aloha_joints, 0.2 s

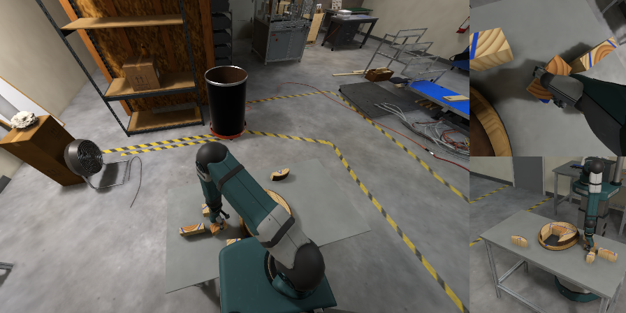R joints -36 65 112 3 -74, 366 185 33, 20 -57 -80, -27 75 -60, 0, tips 78 76 77, 23 52 77, 5 52 79. Torso joints 847. Base. Camera 17 164 976, 65 -8 -76, -12 -99 0
[-0.622, 1.134, 1.955, 0.049, -1.291, 0.00, 0.078, 0.076, 0.077, 0.023, 0.052, 0.077, 0.005, 0.052, 0.079, 0.847, 0.000, 0.000, 0.000]

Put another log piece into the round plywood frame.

[-0.623, 1.135, 1.954, 0.050, -1.290, 0.00, 0.066, 0.082, 0.076, 0.022, 0.053, 0.077, 0.005, 0.053, 0.080, 0.847, 0.000, 0.000, 0.000]
